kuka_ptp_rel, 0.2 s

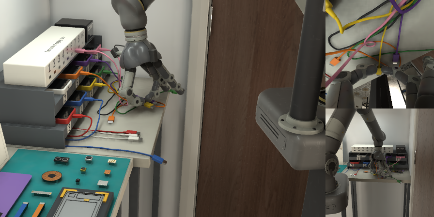R joints -52 35 2 99 -19 66 90, 361 415 872, -11 -15 -98, 61 -79 5, 8, tips 0 -18 158, 30 116 164, 0 14 160, -30 114 166. Torso joints 708. Base. Camera -944 607 1415, 90 -17 -39, -17 -99 4

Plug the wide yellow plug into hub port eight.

PTP_REL {A1 -0.57, A2 1.31, A3 0.01, A4 -2.74, A5 -3.13, A6 7.72, A7 -3.66}
GRIP(0.0)
SET_thumb({thumb_x 0.0, thumb_y 2.0, thumb_z -0.9})
SET_index({index_x 0.0, index_y -6.9, index_z 4.5})
SET_middle({middle_x 0.0, middle_y -1.1, middle_z -0.8})
SET_ring({ring_x 0.0, ring_y -1.1, ring_z 0.6})
